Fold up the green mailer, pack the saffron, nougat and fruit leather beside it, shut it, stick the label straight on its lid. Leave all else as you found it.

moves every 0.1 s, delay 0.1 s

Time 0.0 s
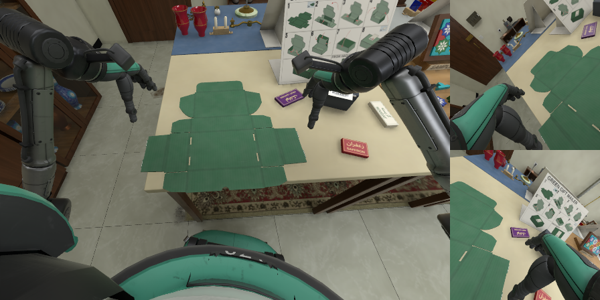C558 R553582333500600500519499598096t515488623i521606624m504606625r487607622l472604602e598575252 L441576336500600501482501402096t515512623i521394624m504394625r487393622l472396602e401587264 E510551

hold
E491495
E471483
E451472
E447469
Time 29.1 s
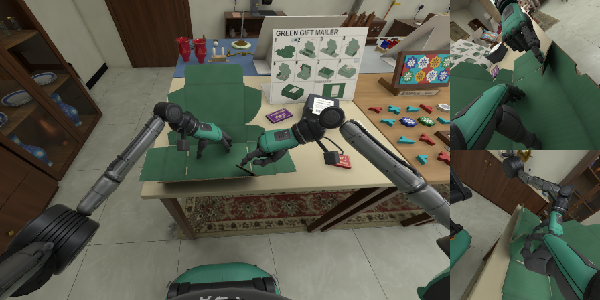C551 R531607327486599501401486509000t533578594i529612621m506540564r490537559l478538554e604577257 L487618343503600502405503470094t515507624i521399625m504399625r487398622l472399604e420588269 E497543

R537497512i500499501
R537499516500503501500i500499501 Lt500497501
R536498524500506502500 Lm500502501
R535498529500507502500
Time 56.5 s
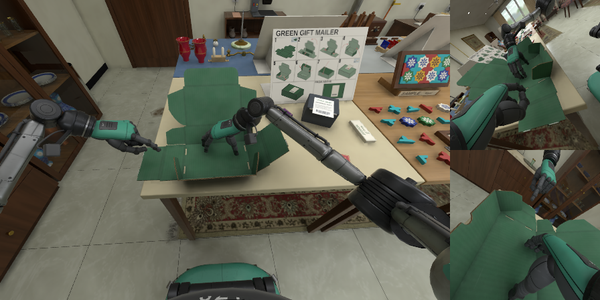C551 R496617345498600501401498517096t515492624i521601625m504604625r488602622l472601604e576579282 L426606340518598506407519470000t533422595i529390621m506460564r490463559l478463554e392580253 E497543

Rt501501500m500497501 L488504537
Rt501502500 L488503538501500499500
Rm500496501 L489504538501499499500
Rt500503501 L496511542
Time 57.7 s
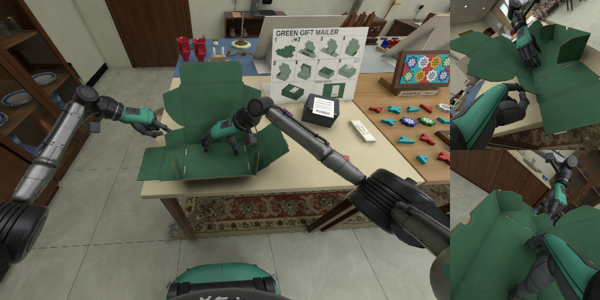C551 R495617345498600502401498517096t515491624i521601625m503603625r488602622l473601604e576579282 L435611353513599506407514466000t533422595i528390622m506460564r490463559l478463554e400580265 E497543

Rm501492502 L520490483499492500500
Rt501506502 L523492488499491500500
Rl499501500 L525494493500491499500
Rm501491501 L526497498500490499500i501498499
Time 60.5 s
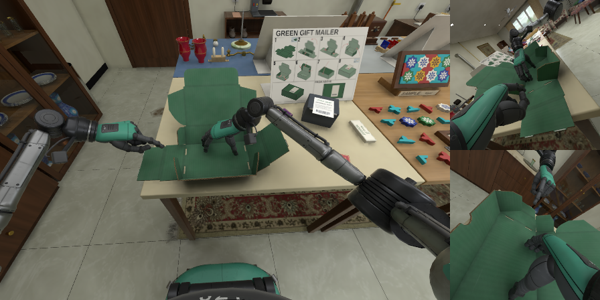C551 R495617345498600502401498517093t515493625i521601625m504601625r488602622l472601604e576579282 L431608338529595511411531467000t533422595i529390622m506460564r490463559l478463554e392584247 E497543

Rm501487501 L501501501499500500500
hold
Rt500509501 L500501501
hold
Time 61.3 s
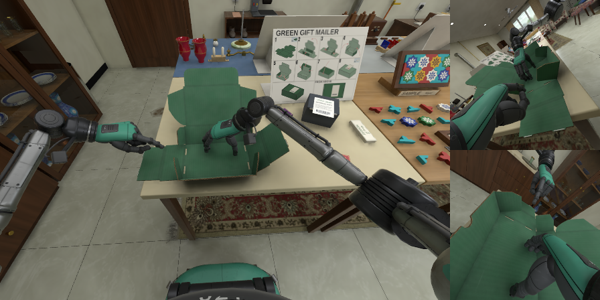C551 R496612343500600500403500524075t515504626i521594626m504594626r488596622l472597606e577578280 L429608336530595510411531467000t533422595i529390622m506460564r490463559l478463554e392584245 E497543

R499467492500510499500t501530498i499482500m500493499r500493500l500494503 L494500496498501498500
R502476487500512500500t500489498i500505498m500499499r500498500 L494500496
R506486481500515501500t499483499i501507499m500497500r500495500l500495502 L494501497499501499500
R507491478501517502500t499488499i501502499m499500500r500495500l500496501 L495501497498500499500
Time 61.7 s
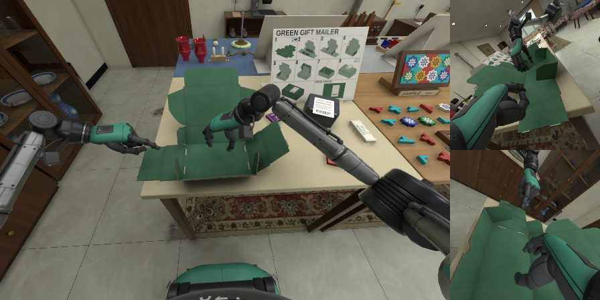C551 R497603337499600501410498543069t515506625i521591626m504589625r488590622l472591609e583578278 L427609335532594507411533467000t533422595i529390622m506460564r490463559l478463554e392583245 E497543

R507491478501517502500t500499499i500498500m500497500r500498500l500498501 L495501497498500499500
R507491478501516501500t500503500i500496500m500495500r500495500l500495500 L494501497499501498500
R507492478500516501500t500504500i500495500r500495500l500495500 L494501497499501498500
R507492478500517501500t500504500i500496500m500495500l500496500 L494501497498500499500
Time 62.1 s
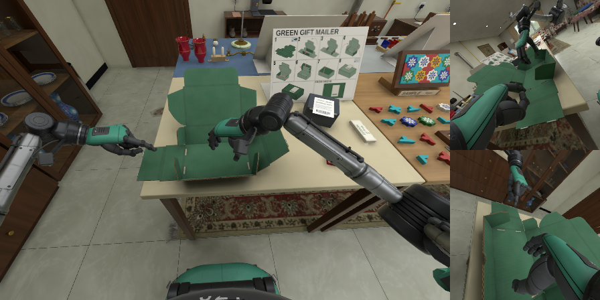C551 R500599327497600503424495564060t515510625i521584625m504584625r488584622l472584609e589580272 L425609334535594505412534467000t533422595i529390622m506460564r490463559l478463554e391583245 E497543

R507492478500517501500t500506500i500494500m500495500r500495500l500496500 L494501496498500499500
R507491478501516501500t500504500i500495500m500495500r500495500l500495500 L494500496498501499500
R506493479501516501500t500504500i500495500m500495500r500495500 L494500497498501499500
R502499483504516501500t500504500i500495500m500495500r500495500l500496500 L494501497499501498500
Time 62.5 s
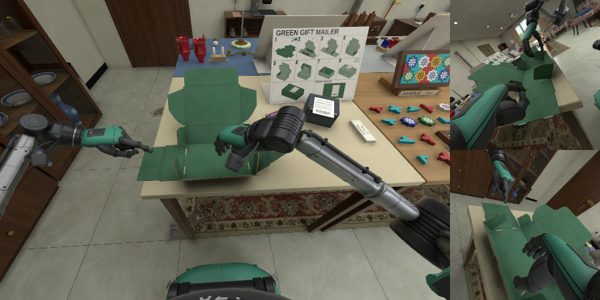C551 R502596318496600507442492581048t515515625i521578626m504578625r488578622l473579609e592582266 L422609332536593502412535467000t533422595i529390622m506460564r490463559l478463554e391582245 E497543

R496506488506515501500t500504500i500495500m500495500r500495500l500496500 L495501497499500498500
R494509490508515501500t500504500i500496500 L495501497498500499500
R494510490508515501500m500499500r500497500l500498500 L494501497498501499500
R493509490508515501500t501514497i500492498m500496499 L494500497
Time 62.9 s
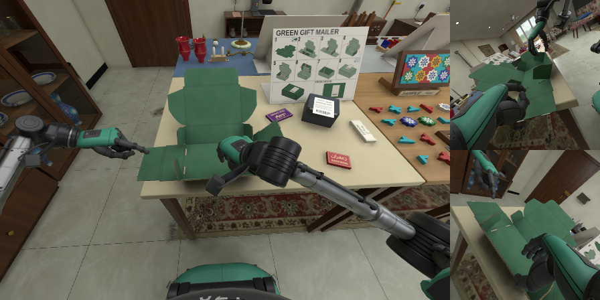C551 R500600315496598519462481591039t515520624i521573625m504574625r488574622l473575609e589587261 L420610331538592500413536467000t533422595i529390622m506460564r490463559l478463554e390582245 E497543

R494509490509515501500t500503500i500498500m500498500r500498500l500498500 L494500497499500498500
R494510490509515501500t500506499i500496500m500498500l500499500e486513491 L494501497498500498500
R494510491509514502500t499497501i500501501r500498500l500498500e486512492 L494501496498501499500
R496512498511509502500t500502500i500499500r500496500l500496500e496507491 L494500497498501499500
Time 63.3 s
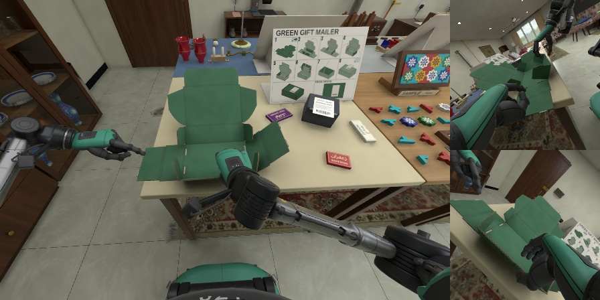C551 R497604311499594533483467593030t515525624i521569625m504571625r488571622l473573609e583593257 L417610329540592498413537467000t533422595i529390622m506460564r490463559l478463554e390581245 E497543

R499516504512503502500t501512497i500494498m500496499r500494500l500494500 L494501497
R500517507513500502500t500503500i500495500m500496500r500496500l500496500 L495500497499500499500
R500516506513499502500t500501501m500496501r500495500l500495500 L495501496498501498500
R500510504508499501500i500498501m500497501r500496500l500496500 L494501497
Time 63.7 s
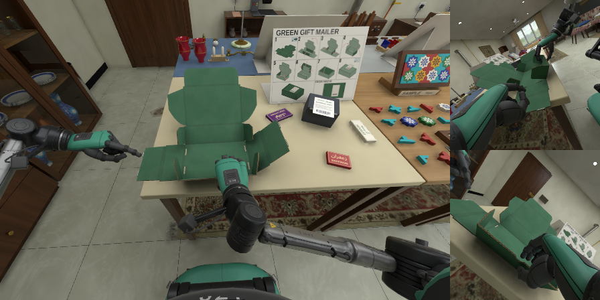C551 R497610315497587550484451585021t515530624i521565625m504567625r488565622l473567609e586593253 L415610328543590495414539466000t533422595i529390622m506460564r490463559l478463554e389581245 E497543

R500504501503499501500t500501501i500496500m500495500r500495500l500495500 L494501497498500499500
Rt500503500i500495500m500494500r500496500l500496500 L494500497498500499500
R500500500500500500500t500504500i500495500m500495500r500495500l500495500 L494500497499501498500
Rt500504500i500496500m500495500 L494500497499501498500
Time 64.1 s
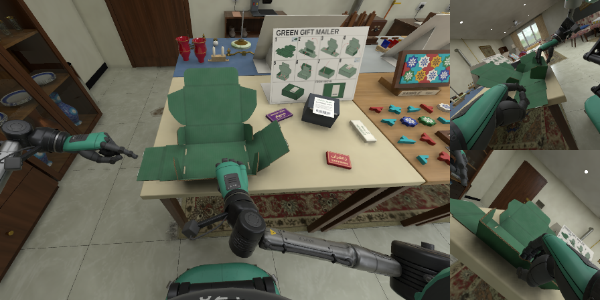C551 R497611315496586551484450585013t515532624i521560625m504561626r488560622l473562609e587593252 L412610327544590494415540466000t533422595i529390622m506460564r490463559l478463554e389581246 E497543

Rt500504500i500495500m500495500r500495500l500495500 L495501497
Rt500504500i500495500m500495500r500495500l500495500 L495501497498500499500
Rt500504500i500495500m500495500r500495500l500495500 L495501497
Rt500504500i500495500m500494500r500496500l500496500 L496500498499501499500
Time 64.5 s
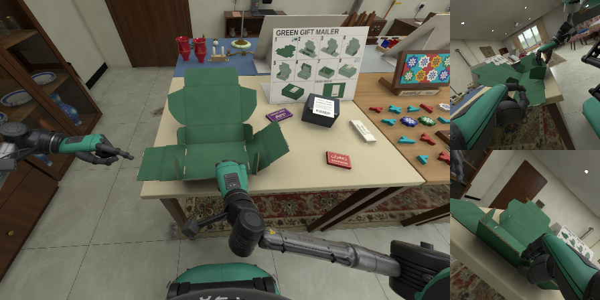C551 R497611315497586551484450585003t515537625i521554626m504555626r488554622l473556609e587593252 L410611326546589491415540466000t533422595i529390622m506460564r490463559l478463554e389580246 E497543

Rt500503499i500498499m500499499r500495500l500495500
Rt501516494i499491496m500497498
Rt503528487i499485493m500495496
Rt504532483i499482491m500493496r501495497
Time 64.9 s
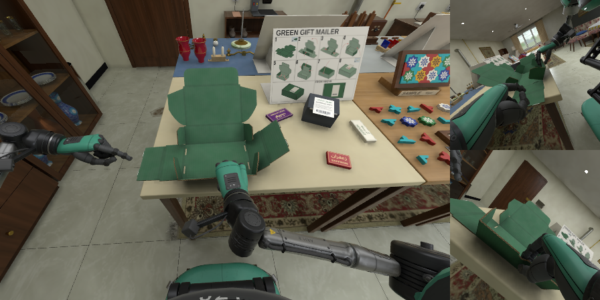C551 R497611315497586551484450585000t516540624i522553626m504552624r488550622l473551609e587593252 L410611325546588491415541466000t533422595i529390622m506460564r490463559l478463554e389580246 E497543

Rr501494497
Ri498480490m501492496l500499500 L500499499
hold
Rr500496498
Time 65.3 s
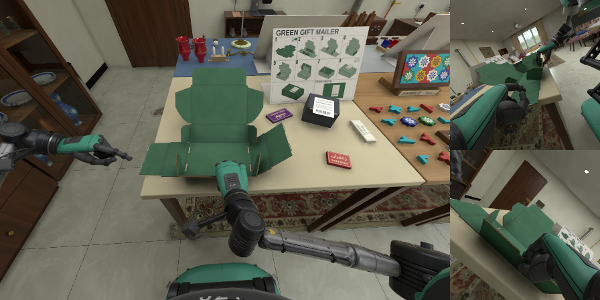C551 R497611315497586551484450585000t517541623i521553625m505551624r488548621l473550609e587593252 L410611325546588491415541466000t533422595i529390622m506460564r490463559l478463554e389580246 E497543

Rm500493497
hold
hold
R500492505493499499500 L499505500
R500484510486499499500 L498510501
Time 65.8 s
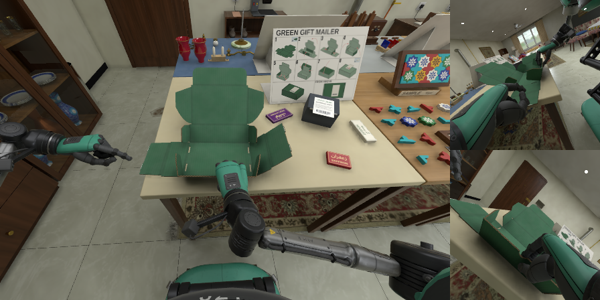C551 R497609316497589545483456588000t517541623i521553625m504551624r487548621l473550609e586593254 L409612325546588491415541466000t533422595i529390622m506460564r490463559l478463554e389580246 E497543

R500480513482499499500 L498513502500501500500
R499481513482498498500t502530484 L498513502
R499481512483498498500e484494526 L497512501500501500500
R500481512483498498500e483492526 L497512501
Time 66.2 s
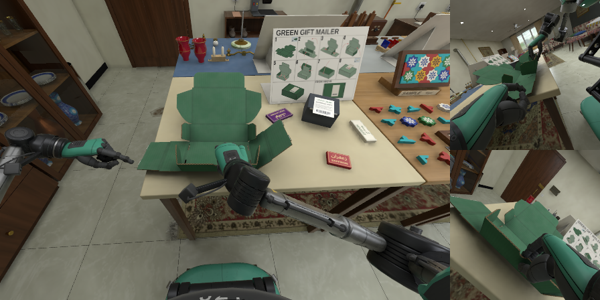C551 R497602320498597523481477595000t517541623i521553626m504551624r487548621l473550609e580591263 L408617326546588490415541467000t533422595i529390622m506460564r490463559l478463554e390581248 E497543

R500481512482498498500 L498513501500501500500
R499482512482498499500 L498513502
R499483512483499499500 L497513502
R499483512484499498500t501530485i498478490r501497499 L499512501500501500500
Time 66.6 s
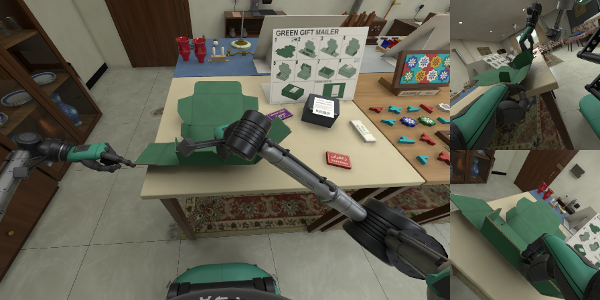C551 R497595324499600497478503598000t517541623i521553626m504551624r487548621l473550609e571588273 L407623326546588490415541468000t533422595i529390622m506460564r490463559l478463554e392581251 E497543

R499489507490499499500 L510507501
R500496502 L521502501
L526499500
R501501498501500500500 L525498501
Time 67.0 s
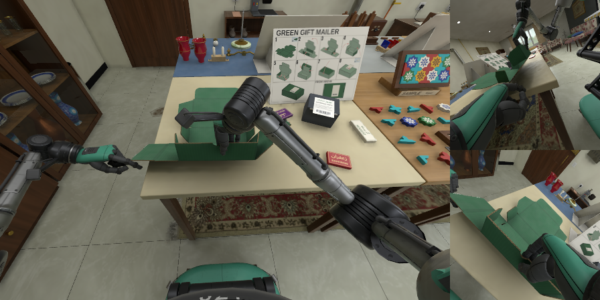C551 R497592326500599488478511597000t516541624i520553626m504551624r488548621l473550609e568586277 L416625327546588489414541469000t533422595i529390622m506460564r490463559l478463554e394583250 E497543

R501512493508500500500 L517499501502499497500
R501524487515500500500 L507499500504499493500
R501530482519500500500 L502498500505499492500
R501530481520500501500 L503498500506499492500
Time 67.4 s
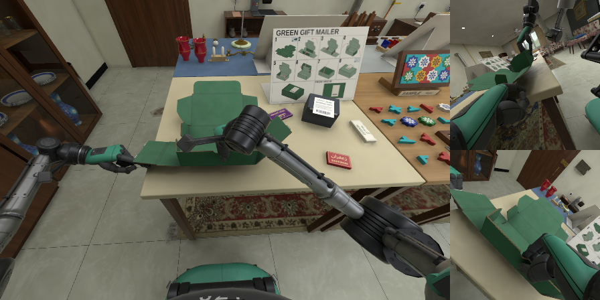C551 R497602321500599511478490597000t516541624i520553626m504551624r488547621l473550609e576590268 L419624327554584495419550470000t533422595i529391622m506460564r490463559l478463554e396586248 E497543

R501530481519500501500 L503498500506499492500
R501528483518500501500 L504496500505499492500i500499499
R500518489511499501500 L508482500503499495500
R500507495t500530484i499478488 L514467500e494499490
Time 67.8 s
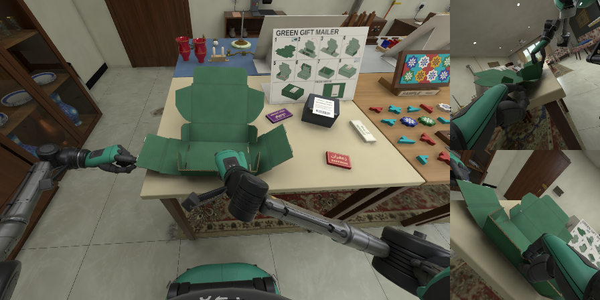C551 R497610316499595531477470593000t516541624i520553626m504551624r488547621l473550609e584593257 L422621328561579501424559472000t533422595i529391621m506460564r490463559l478463554e397588246 E497543

R500503499500500500500 L522459501498500503500
L530459501497500507500
L536465501497500509500
L538473501497499509500
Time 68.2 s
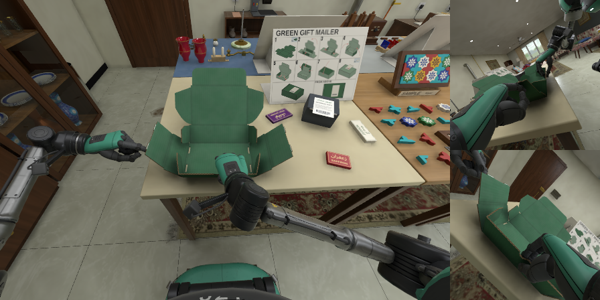C551 R498610316499595532478469592000t516540624i522554625m504550624r488547621l473550609e585593256 L434604328553584498419551471000t533422595i529392621m506460564r490463559l478463554e394586244 E497543

L537482501497499507500
L535490502497500506500
L536496502498500506500i499498499
L537500502498500506500
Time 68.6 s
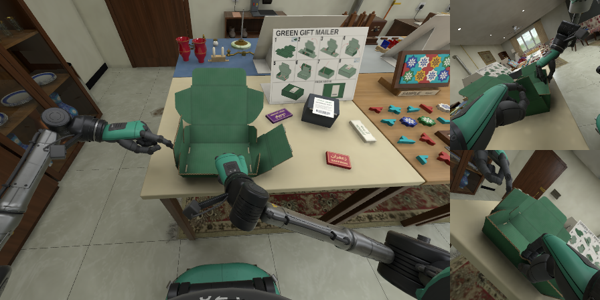C551 R498610316499595532478469592000t516540624i522553625m504550624r488546621l473550609e585593256 L451599328543590494414539469000t533422595i529391621m506460564r490463559l478463554e395586247 E497543

L529503501498500505500i499498500
L519505501499499504500i500499500
L513507501499499503500i500497500
L509506501499500503500i500497499
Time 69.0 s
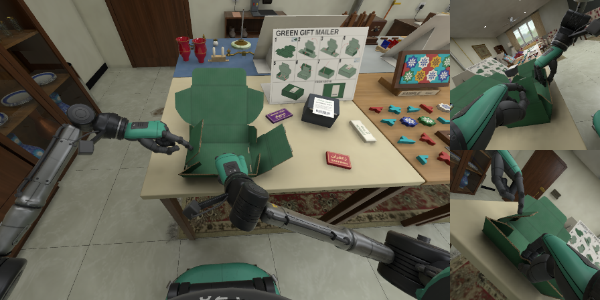C551 R498610316499595532478469592000t516540624i522553625m504550624r488546621l473550609e585593256 L458601329539592492412534468000t533422595i529391622m506460564r490463559l478463554e398587250 E497543

L494499500
L476491499i500496498
Rr500499500 L467487499i500498499
L465488499i500501500
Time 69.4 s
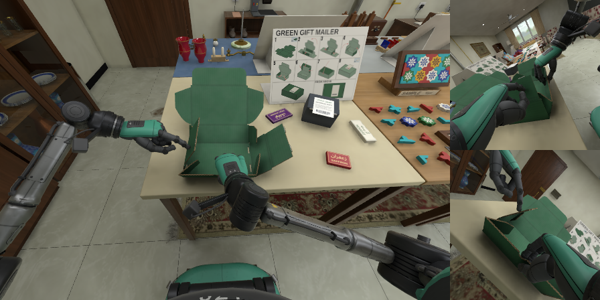C551 R497610316499595532478469592000t516540624i522553625m504550624r488546621l473550609e584593256 L451598328537592492411533468000t533422595i529388620m506460564r490463559l478463554e395585249 E497543

L464495499499500501500
L463504498499500502500i500501501
L463509498499500502500
L463509500500500502500i500501501
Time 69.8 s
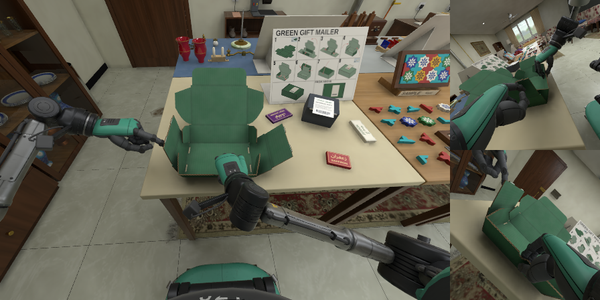C551 R497610316499595532478469592000t516540624i522553625m504550624r488546621l473550609e584593256 L435599328536593491411531467000t533422595i529389621m506460564r490463559l478463554e390581247 E497543

R499501501e500498504 L466504504503498501500i500501500
R499500501 L468498509507496499500
R500500501 L469496511508495498500
R500499501 L471496510508496498500
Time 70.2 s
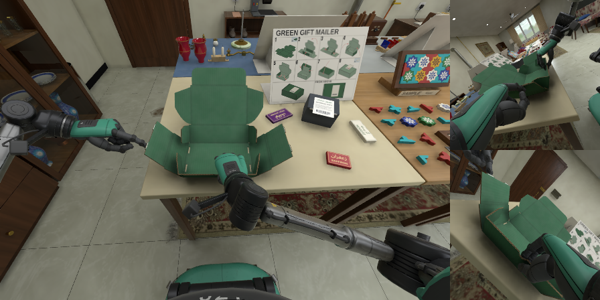C551 R497610316499595531478469592000t516540624i522553625m504550624r488546621l473550609e585592257 L419599332537593502413536465000t533422595i529390621m506460564r490463559l478463554e388580245 E497543

L482497506506497499500
L494499502
hold
L500500500
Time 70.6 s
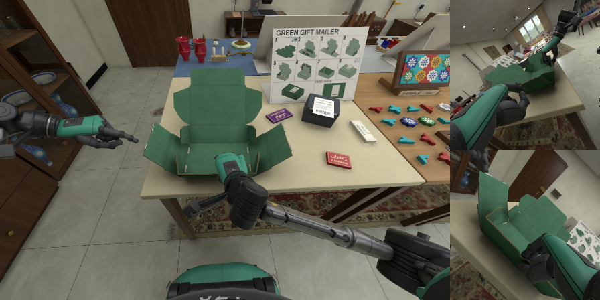C551 R497610316499595531478470593000t516540624i522553625m504550624r488547621l473550609e584592257 L416598333538592506414537465000t533422595i529390621m506460564r490463559l478463554e387579244 E497543

Rt499530485i497477489
Lt500506508i499501501m500501504r500500501
Lt497528524i496502502m500499523r500504511l501502504
Lt491557530i494503502m499474552r499493543l501502527
Lt486571521i494504502m498441553r498459560l498479550
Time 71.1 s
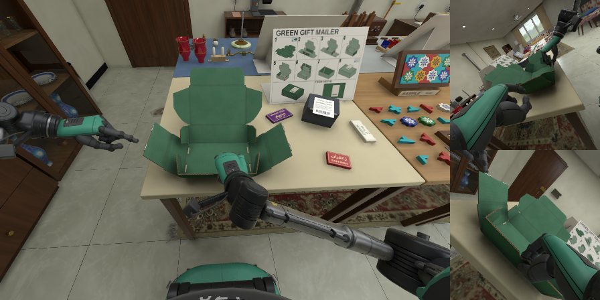C551 R497610316499595531478469593000t516540624i521553626m504550624r488547621l473550609e584592257 L416598333538592506414537465010t530450619i525392623m505458594r489467577l480466564e387579244 E497543

Lt486560505m499444532r499431546l491442544
Lt491536496m500465507r498444518l491435518
Lt496517496m500482500l498460498
Lr499488498l501483493
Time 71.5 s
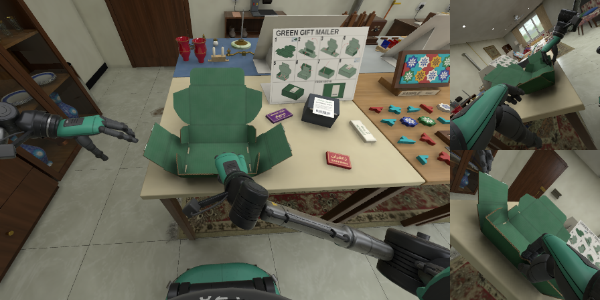C551 R497610316499595531478469593000t516540624i521553626m504550624r488547621l473550609e585592257 L416598333538592506414537465096t516512623i521394624m504396626r488399623l471401605e387579244 E497543

Ll501493496
Ll500496498
L501500501499500499500
Rt498531484i498477488m500495497 L503501506495496496500
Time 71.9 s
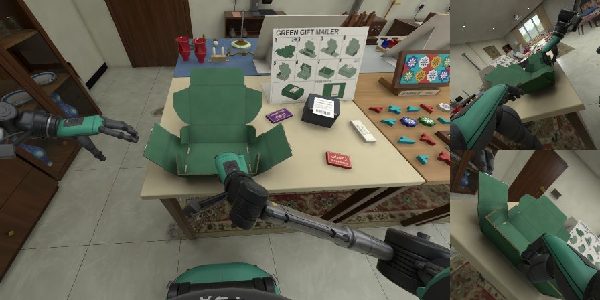C551 R497610316499595531478469593000t516540624i521553626m504550624r488547621l473550609e585592257 L416598333538592506414538465096t516513623i521394624m504394626r487393622l472396603e388579245 E497543

L506503511491491493500
L508505514489488491500
L508505514489488490500
L507504513489489490500
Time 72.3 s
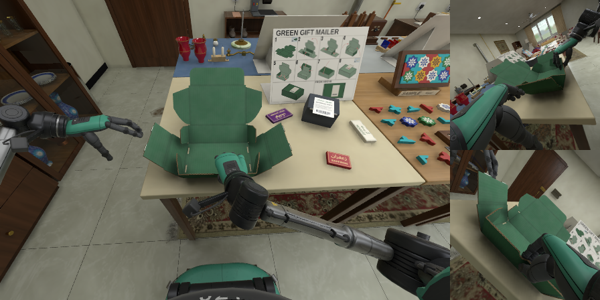C551 R497610316499595531477469593000t515540624i520553626m503550624r487547621l473550609e585592257 L420600339551586498428541444096t516513623i521394624m504393626r487393622l472396602e391581248 E497543

L507504513489489491500
L507505513489488491500
L508505513489488491500
L508505513489489491500
